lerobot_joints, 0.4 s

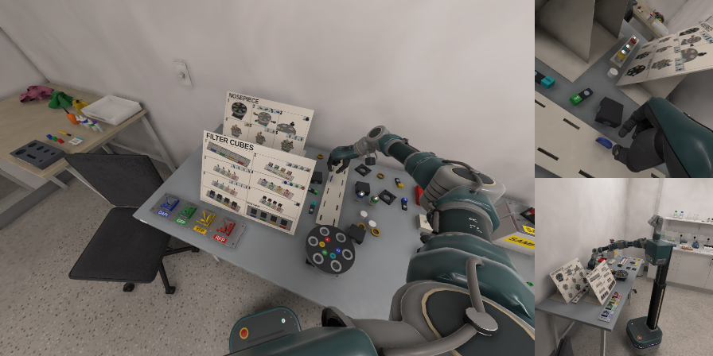R joints 60 58 -74 47 124 -61 -82, 575 -441 68, -1 0 -100, 60 80 -1, 5, tips 15 33 124, 16 61 126, 7 44 74, -10 40 66, -21 40 59. Torso joints 823. Base. Head -14 51. Camera 128 -25 678, 61 -15 -78, -24 -97 0
{"j1.pos": 59.7, "j2.pos": 58.0, "j3.pos": -74.4, "j4.pos": 46.7, "j5.pos": 124.1, "j6.pos": -61.3, "j7.pos": -82.0, "grip.pos": 5, "thumb_x.pos": 15.2, "thumb_y.pos": 32.7, "thumb_z.pos": 124.3, "index_x.pos": 15.5, "index_y.pos": 61.0, "index_z.pos": 125.6, "middle_x.pos": 6.5, "middle_y.pos": 43.9, "middle_z.pos": 73.7, "ring_x.pos": -9.9, "ring_y.pos": 40.1, "ring_z.pos": 65.7, "little_x.pos": -21.1, "little_y.pos": 39.6, "little_z.pos": 59.1, "t1.pos": 822.9, "forward.pos": 0.0, "left.pos": 0.0, "turn_left.pos": 0.0, "pan.pos": -14.0, "tilt.pos": 51.0}

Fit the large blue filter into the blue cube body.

{"j1.pos": 59.1, "j2.pos": 57.4, "j3.pos": -74.2, "j4.pos": 46.1, "j5.pos": 124.2, "j6.pos": -61.0, "j7.pos": -82.6, "grip.pos": 5, "thumb_x.pos": 15.3, "thumb_y.pos": 33.2, "thumb_z.pos": 124.3, "index_x.pos": 15.9, "index_y.pos": 61.5, "index_z.pos": 125.6, "middle_x.pos": 6.4, "middle_y.pos": 43.9, "middle_z.pos": 73.3, "ring_x.pos": -9.9, "ring_y.pos": 40.1, "ring_z.pos": 65.6, "little_x.pos": -20.9, "little_y.pos": 39.6, "little_z.pos": 59.2, "t1.pos": 822.8, "forward.pos": 0.0, "left.pos": 0.0, "turn_left.pos": 0.0, "pan.pos": -14.0, "tilt.pos": 51.0}
